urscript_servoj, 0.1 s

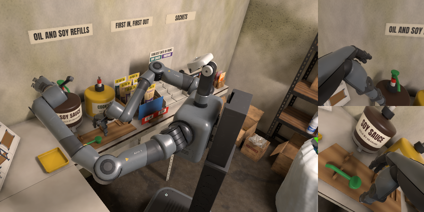R joints 103 18 -92 98 68 -88 123, 519 148 93, 0 -1 -100, 94 -33 1, 72, tips 17 3 124, 28 91 125, 6 91 125, -13 40 66. L joints 47 73 -17 79 -79 47 -157, 688 276 364, 37 -67 -65, -92 -17 -35, 96, tips 17 13 122, 29 -106 123, 6 -107 125, -18 -107 121. Torso joints 572. Base. Camera -117 908 957, 31 -76 -57, -89 -45 11
servoj([1.7976, 0.3112, -1.6130, 1.7050, 1.1809, -1.5404, 2.1445]) # right
rq_move(65) # right
set_thumb([0.017, 0.003, 0.124]) # right
set_index([0.028, 0.091, 0.125]) # right
set_middle([0.006, 0.091, 0.125]) # right
set_ring([-0.013, 0.040, 0.066]) # right
servoj([0.8266, 1.2712, -0.3038, 1.3767, -1.3868, 0.8145, -2.7466]) # left
rq_move(0) # left
set_thumb([0.017, 0.013, 0.122]) # left
set_index([0.029, -0.106, 0.123]) # left
set_middle([0.006, -0.107, 0.125]) # left
set_ring([-0.018, -0.107, 0.121]) # left
set_torso([0.572])
set_base([0.000, 0.000, 0.0000])

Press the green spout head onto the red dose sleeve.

servoj([1.7829, 0.2950, -1.6186, 1.6994, 1.1705, -1.5415, 2.1803]) # right
rq_move(64) # right
set_thumb([0.017, 0.002, 0.124]) # right
set_base([0.000, 0.000, -0.0001])
